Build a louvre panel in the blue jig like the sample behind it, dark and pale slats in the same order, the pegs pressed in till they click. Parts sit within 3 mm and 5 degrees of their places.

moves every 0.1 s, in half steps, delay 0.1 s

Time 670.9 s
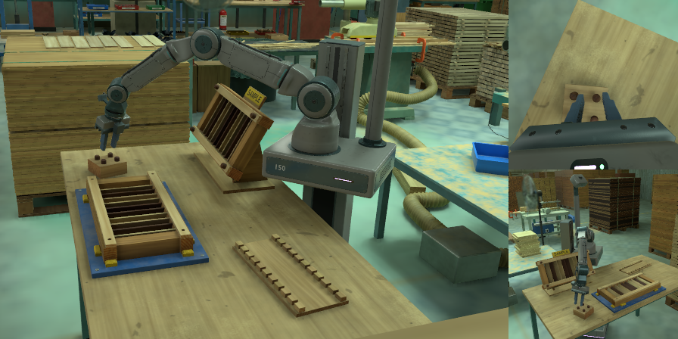C520 R378667740474594522564500577034e467568712

R504534503
R502522499
R500508500
hold
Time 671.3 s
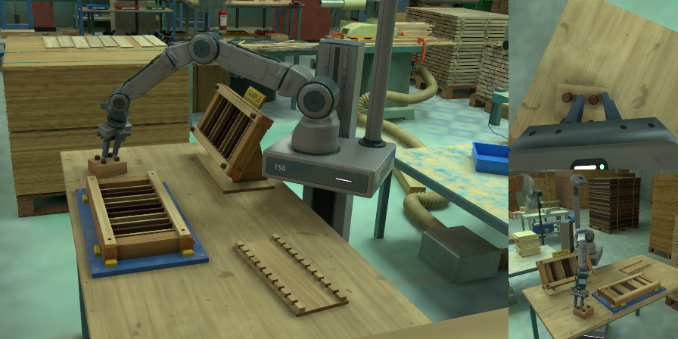C520 R378673741474594522564500577034e467572712

hold
R500500500500500500466
hold
hold
hold
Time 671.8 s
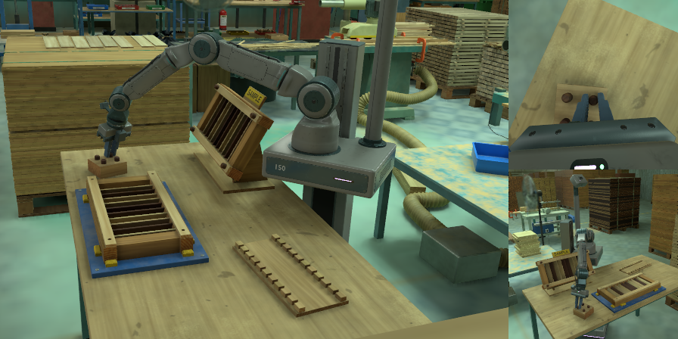C520 R378673741474594522564500577017e466572712

R500488500
R500468500
R499446498
R501434497
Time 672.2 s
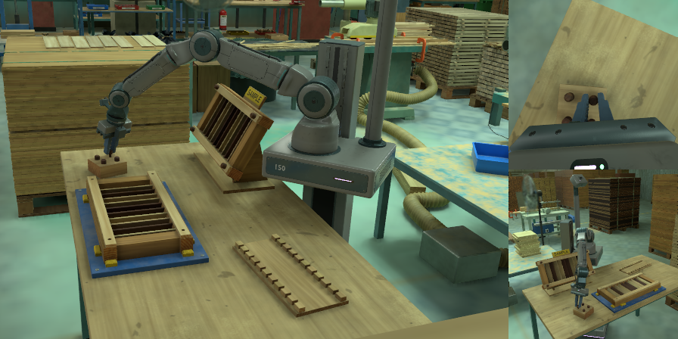C520 R378669741473594522564500577016e467570712

R507430488
R518436469
R530450443
R543472419
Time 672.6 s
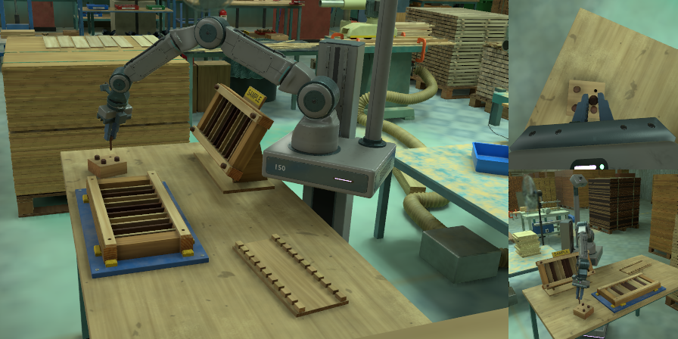C520 R381655737473594522564500577016e471559710

R551488404e525438446
R556494400e526444443
R556494400
R556494400
